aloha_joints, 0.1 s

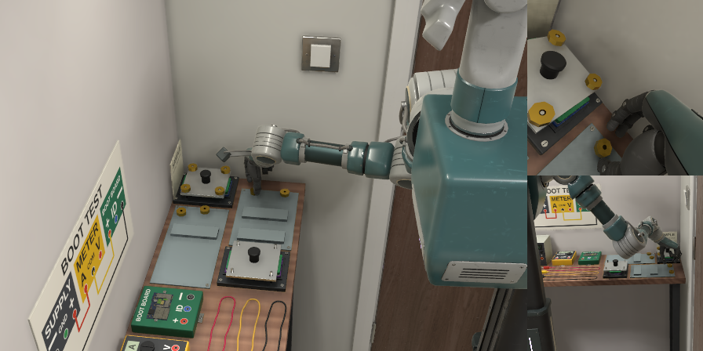R joints -8 36 15 85 1 -70 68, 387 -568 25, 0 -2 -100, 25 -97 2, 34, tips 15 22 125, 23 72 125, 7 71 125, -10 40 66, -21 39 59. Torso joints 857. Base. Camera 291 770 1108, 4 -78 -62, -100 -5 0
[-0.142, 0.623, 0.267, 1.489, 0.026, -1.222, 1.182, 0.36, 0.015, 0.022, 0.125, 0.023, 0.072, 0.125, 0.007, 0.071, 0.125, -0.010, 0.040, 0.066, -0.021, 0.039, 0.059, 0.857, 0.000, 0.000, 0.000]

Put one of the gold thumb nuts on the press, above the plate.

[-0.131, 0.612, 0.258, 1.458, 0.011, -1.203, 1.192, 0.36, 0.015, 0.022, 0.125, 0.023, 0.072, 0.125, 0.007, 0.071, 0.125, -0.010, 0.040, 0.066, -0.021, 0.039, 0.059, 0.857, 0.000, 0.000, 0.000]
